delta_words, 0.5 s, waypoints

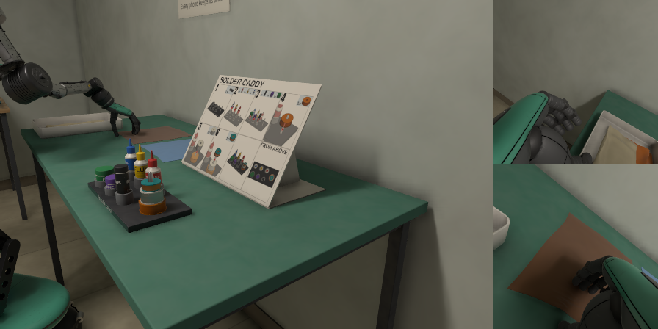R -503 319 1427, 0 100 5, 81 -3 59, 54, tips 15 15 125, 21 84 126, 4 84 125, -12 85 122, -27 87 109. L -985 122 1555, 82 57 -3, -9 8 -99, 40, tips 15 -20 124, 21 -74 125, 4 -75 125, -12 -75 122, -28 -76 109. Base. Camera 334, 0 30 95, 100 0 0

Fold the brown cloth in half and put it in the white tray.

R left 1 down 2 tipaway 0 open 8t500494500i500501500m500500500r500498500l500500500 L right 0 ccw 1 tipleft 1t500500500i500500500l500500500 B500500501
